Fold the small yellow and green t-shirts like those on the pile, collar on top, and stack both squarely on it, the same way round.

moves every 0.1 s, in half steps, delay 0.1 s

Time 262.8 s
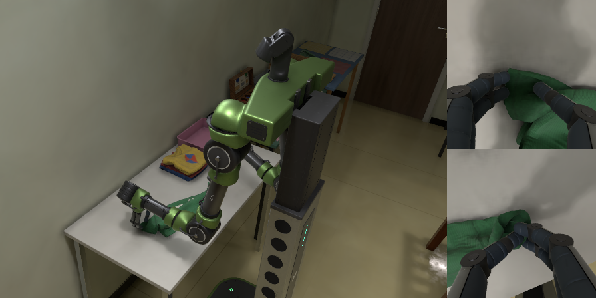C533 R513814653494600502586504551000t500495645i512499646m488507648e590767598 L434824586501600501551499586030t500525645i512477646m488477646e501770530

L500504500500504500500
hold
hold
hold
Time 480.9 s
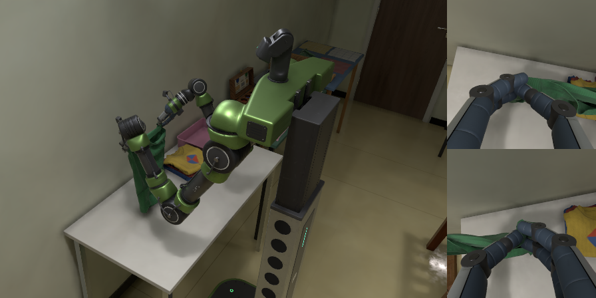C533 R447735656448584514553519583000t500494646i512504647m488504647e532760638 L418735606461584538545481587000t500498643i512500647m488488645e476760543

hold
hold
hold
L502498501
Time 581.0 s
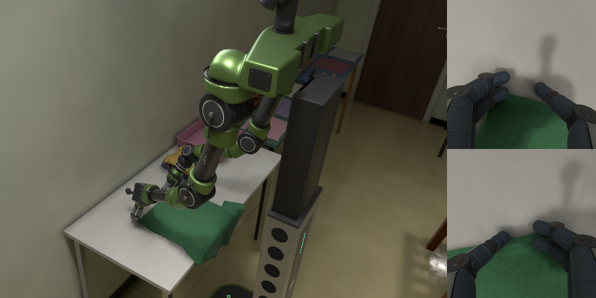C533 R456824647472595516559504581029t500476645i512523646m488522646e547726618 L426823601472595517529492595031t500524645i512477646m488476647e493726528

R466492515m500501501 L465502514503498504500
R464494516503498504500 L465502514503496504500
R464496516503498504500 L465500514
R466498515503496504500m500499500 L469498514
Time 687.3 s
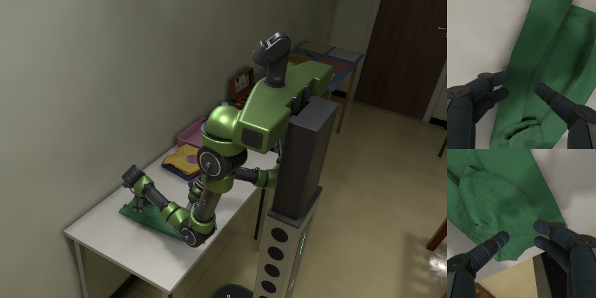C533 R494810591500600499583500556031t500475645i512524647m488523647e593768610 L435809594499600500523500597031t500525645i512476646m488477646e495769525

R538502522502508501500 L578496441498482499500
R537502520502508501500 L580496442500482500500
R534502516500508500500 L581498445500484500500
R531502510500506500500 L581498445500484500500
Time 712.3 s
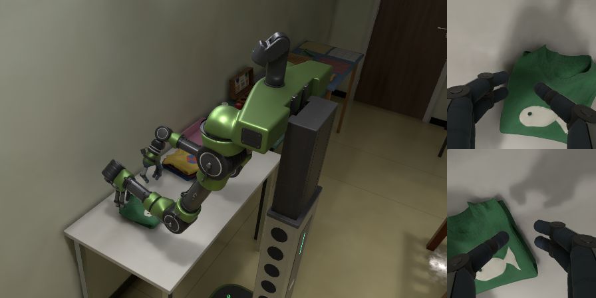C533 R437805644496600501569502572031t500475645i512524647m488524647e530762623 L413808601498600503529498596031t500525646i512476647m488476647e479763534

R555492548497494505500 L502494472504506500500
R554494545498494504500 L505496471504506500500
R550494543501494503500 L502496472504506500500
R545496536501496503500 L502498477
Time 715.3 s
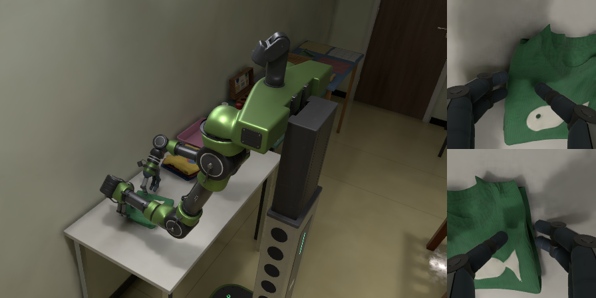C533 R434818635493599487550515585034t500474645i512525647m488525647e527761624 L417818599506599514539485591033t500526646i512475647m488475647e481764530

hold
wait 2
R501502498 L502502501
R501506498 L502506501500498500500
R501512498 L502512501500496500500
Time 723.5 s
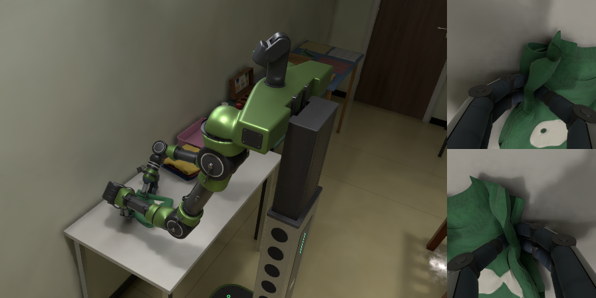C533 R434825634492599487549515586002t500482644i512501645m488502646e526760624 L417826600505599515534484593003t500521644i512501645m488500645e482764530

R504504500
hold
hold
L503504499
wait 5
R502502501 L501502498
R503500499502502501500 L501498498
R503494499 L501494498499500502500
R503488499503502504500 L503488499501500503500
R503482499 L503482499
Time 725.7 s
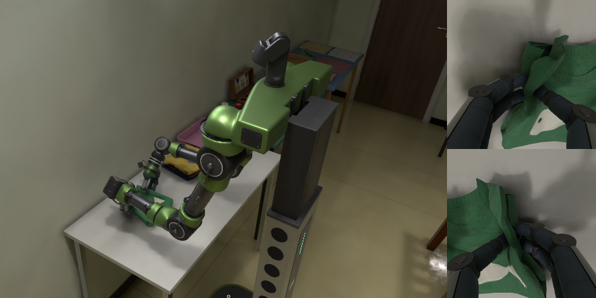C533 R434818635487599491551514585002t500482644i512501645m488502646e530762622 L417818600502599516535484592003t500520644i512501645m488500645e484765529

R501486498 L502488501
hold
hold
hold
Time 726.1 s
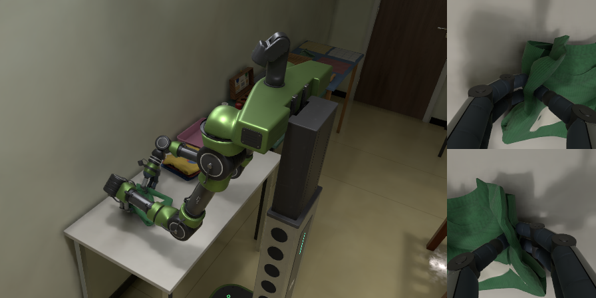C533 R433816634486599492551514585002t500482644i512501645m488502646e531763622 L417816600500599516535484592003t500520644i512501645m488500645e484765529

hold
hold
hold
hold
hold
hold
hold
hold
hold
hold
Rm500484491
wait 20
R503492499499502502500 L500492500501500503500
R503486499 L500486500
R503476499501504503500 L499476502503502504500
R504470502503504504500 L499468502503504504500
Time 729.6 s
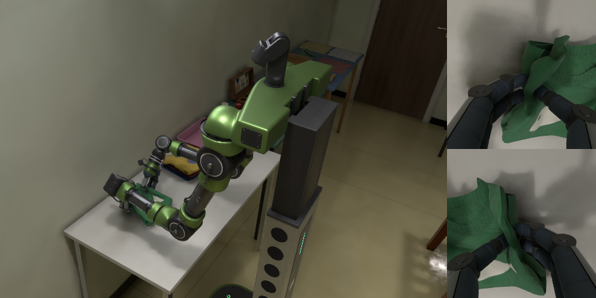C533 R433815634485599492551515585002t500482644i512501645m488502646e531763621 L417815600500599517535484592003t500520644i512501645m488500645e484766529

R504462502502504505500 L496460503502504505500
R502456501502504505500 L496454503502504505500
R502452501500506504500 L496450505504504506500
R502450501500506504500 L496450505504504506500
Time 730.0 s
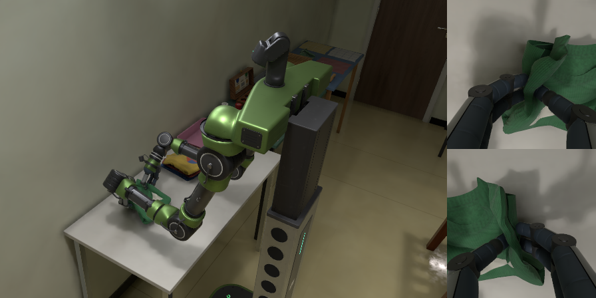C533 R434809635482598494552515584002t500482644i512501645m488502646e533764621 L416809601497598518538484591003t500520644i512501645m488500645e484765529

R502450501502506505500 L494450504504504506500
R502450501502506505500 L494450504504504506500
R502450501 L494450504502504505500
R501450503500504504500 L496450505502506505500
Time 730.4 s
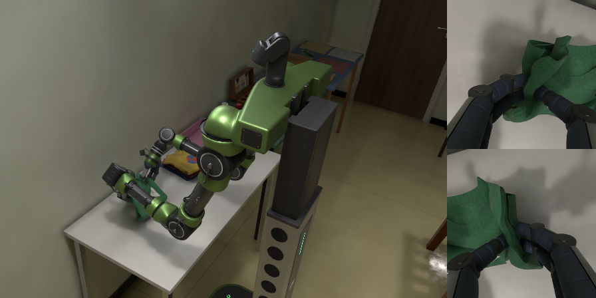C533 R433801635479598495555516582002t500482644i512501645m488502646e534764620 L415801602494598520540484590003t500520644i512501645m488500645e483765530

R501450503500504504500 L495450506502506505500
R501450503502506505500 L495450506502506505500
R501450503 L493450506502504505500
R499450502501504503500 L493450506502504505500
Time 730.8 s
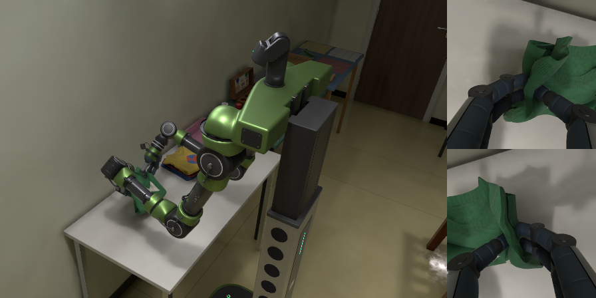C533 R433793635477597496557517581002t500482644i512501645m488502646e534764621 L414793603492597522544484589003t500520644i512501645m488500645e481764531

R499450502501504503500 L493450506502504505500
R498450504500504504500 L493450506502504505500
R498450504500504504500 L493450506502506505500
R498450504501504503500 L492450507
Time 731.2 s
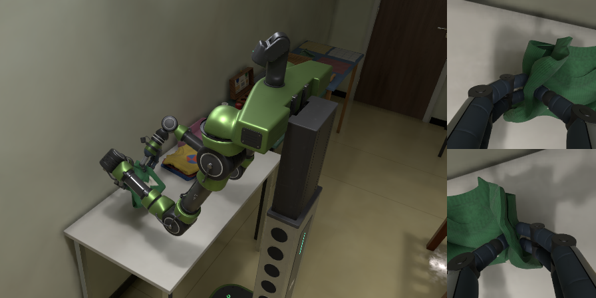C533 R433785636475597497558517579002t500482644i512501645m488502646e533763621 L412785604490597523546484587003t500520644i512501645m488500645e479763533

R498452504501504503500 L492450507500506504500
R498452504503504504500 L492452507500504504500
R498454504 L493454506502504505500
R498458504501502503500 L495458506503504504500
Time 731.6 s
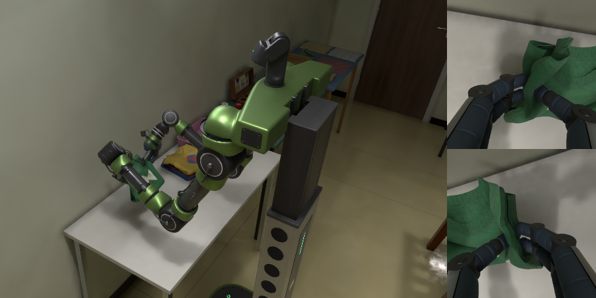C533 R432777637473596498560518578002t500482644i512501645m488502646e531763622 L410777605488596524549485586003t500520644i512501645m488500645e475761535

R498468504 L496468505
R499476502499502502500 L496476503
L499484502499502502500
hold
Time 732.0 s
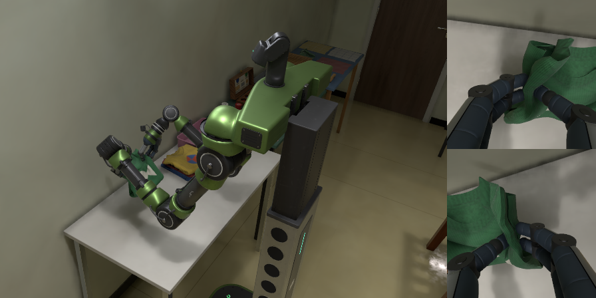C533 R431771637472596499560519578002t500482644i512501645m488502646e529761623 L409771607487596525551485585003t500520644i512501645m488500645e473759536

hold
hold
hold
B500495500
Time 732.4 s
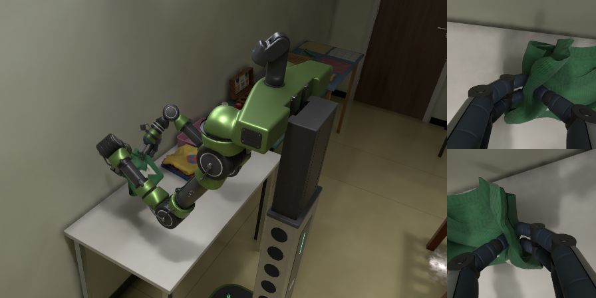C533 R431770637472596499561519577002t500482644i512501645m488502646e528761623 L409770607486596525552486584002t500520644i512501645m488500645e472759537

B500486500
B500475500
B500465501
B500457501
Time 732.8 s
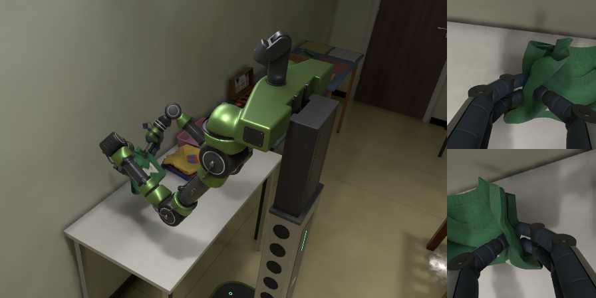C533 R435770643472596499561518577002t500482644i512501645m488502646e531761628 L412770612486596525551485584002t500520644i512501645m488500645e475759542

B500450500
B500444500
B500439501
B500436501
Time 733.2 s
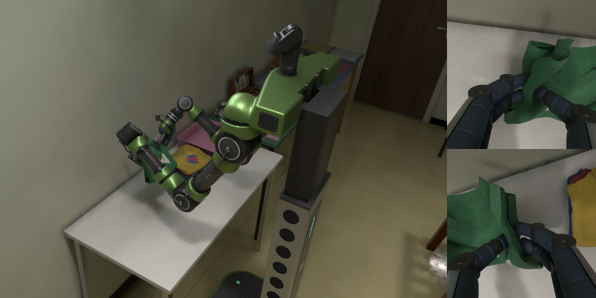C533 R446770664472596499560519577002t500482644i512501645m488502646e542761647 L424770633486596525551486585002t500520644i512501645m488500645e486759560

R504498502 B500434501
B500434501
B500435500
B500439500
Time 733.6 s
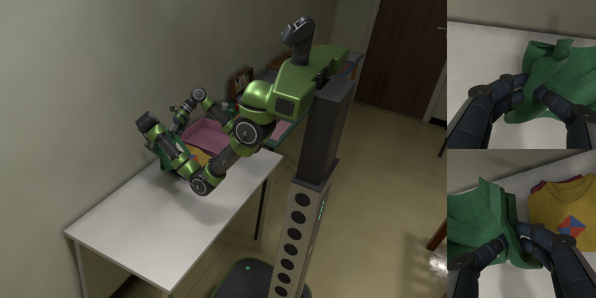C533 R461770689472596499560519578002t500482644i512501645m488502646e556761671 L439770658486596525551486585002t500520644i512501645m488500645e501759585

B500443501
B500449501
B500457500
B500466500
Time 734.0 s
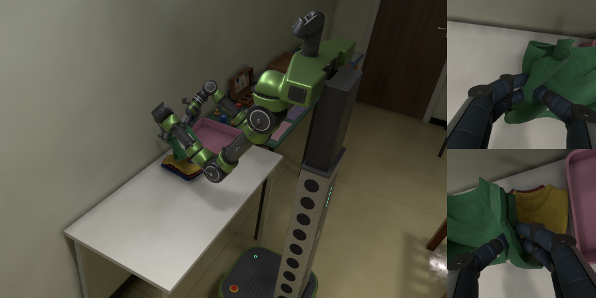C533 R473770710471596498560519578002t500482644i512501645m488502646e569761694 L451770679486596524551486585002t500520644i512501645m488500645e514759607

B500474500
B500484500
B500493500
hold
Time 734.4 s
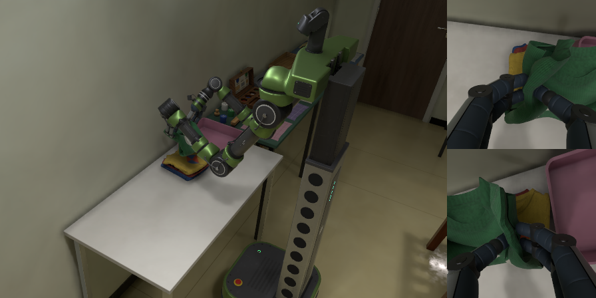C533 R478770719471596498560519578002t500482644i512501645m488502646e575761704 L456770688486596524551486585002t500520644i512501645m488500645e520759617

hold
hold
hold
hold
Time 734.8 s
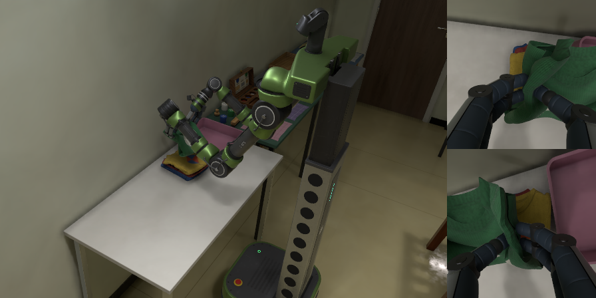C533 R478770718472596499560519578002t500482644i512501645m488502646e575761704 L456770687486596525551486585002t500520644i512501645m488500645e520759618

hold
hold
hold
R504502497 L504502497
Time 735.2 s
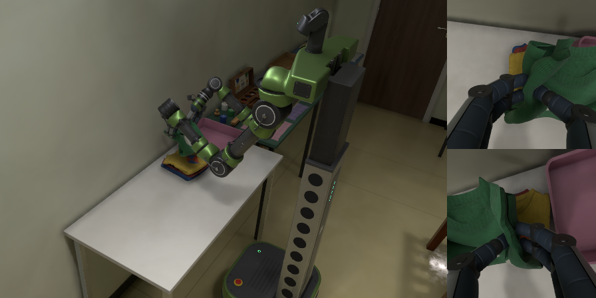C533 R478770718472596499560519578002t500482644i512501645m488502646e575761704 L456770687486596525551486585002t500520644i512501645m488500645e520759618

R505504498 L507506499
R510510498 L510510498499500497500
R514514498499500497500 L513514500
R517520497 L514520498499502497500
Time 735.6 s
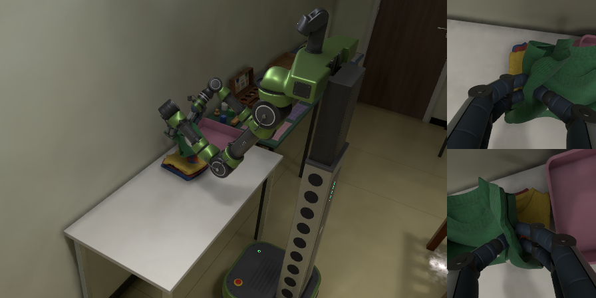C533 R479771718472596499560519578002t500482644i512501645m488502646e576762704 L457771687487596524551486585002t500520644i512501645m488500645e520759617

R517524497499502497500 L517524497499502497500
R515526496499502497500 L515526496499502497500
R515528496499502497500 L514528498497500496500
R512528497497500496500 L512530497497500496500
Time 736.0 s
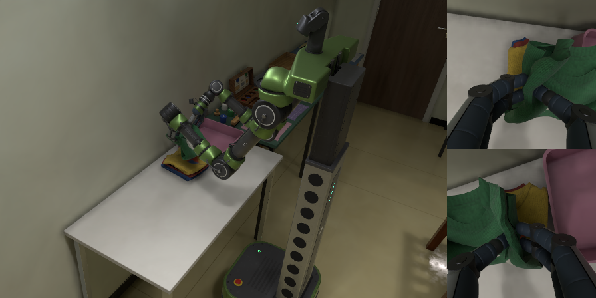C533 R481775718473596498561518577002t500482644i512501645m488502646e579763703 L459775687488596524551485585002t500520644i512501645m488500645e522761616

R512530497497500496500 L512530497497500496500
R510530498 L510530498499500497500
R510530498499500497500 L510530498499500497500
R510530498499500497500 L510530498499500497500
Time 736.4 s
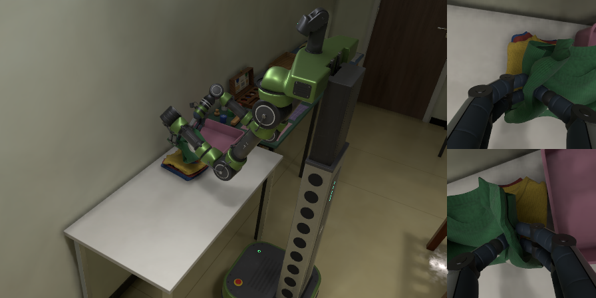C533 R483781717475597497561518577002t500482644i512501645m488502646e581764702 L461781687490597523551485585002t500520644i512501645m488500645e524762616

R508530497499500497500 L508530497499500497500
R507528499499500497500 L507528499499500497500
R504526500 L504524500
R504520500 L503520499
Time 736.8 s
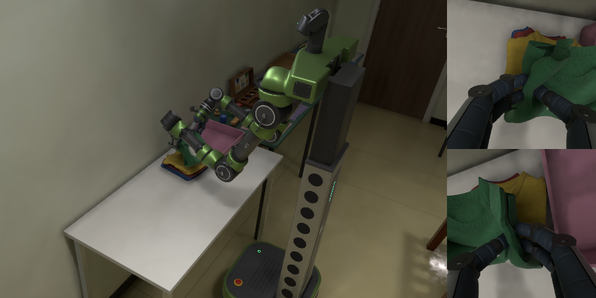C533 R484786717477597497562517577002t500482644i512501645m488502646e583765702 L462786686492597522551485585002t500520644i512501645m488500645e526762615

R503514499498500499500 L503514499
hold
L503502499
hold
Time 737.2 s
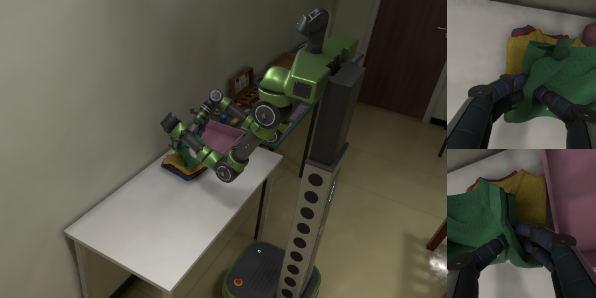C533 R484789717477597496562518577002t500482644i512501645m488502646e583765701 L462788686492597522551485585002t500520644i512501645m488500645e527763614

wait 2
R500502500 L500500500498500499500
R499504502501500498500 L497504501
R496510505499500497500 L496508505497500496500
R492512507498500495500 L492512507
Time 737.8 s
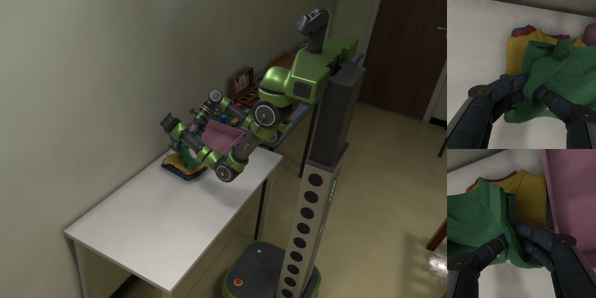C533 R484789717478597496562517577002t500482644i512501645m488502646e583765702 L462789687493597521550485585002t500520644i512501645m488500645e526763614

R489516508 L489516508498500495500
R489520510498500495500 L489520508496500494500
R489522510498500495500 L489522508496500494500
R489522510496500494500 L489522510
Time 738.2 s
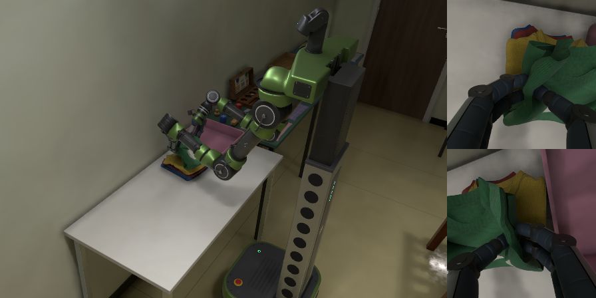C533 R482792719481598495562516577002t500482644i512501645m488502646e581764703 L460792688496598519550485585002t500520644i512501645m488500645e524761616

R489522510 L489522510497500496500
R489522508497500496500 L489524508498500495500
R489524508497500496500 L489524508496500494500
R489524508498500495500 L488522507
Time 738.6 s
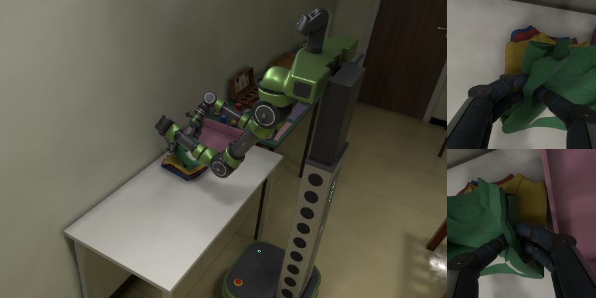C533 R480797721484598493563516576002t500482644i512501645m488502646e578763704 L458797690499598518550485586002t500520644i512501645m488500645e521760618

R491524509496500494500 L490524507495500496500
R492526507496502494500 L491526505498500495500
R493526506496502494500 L493526506496500494500
R496526505 L494526504
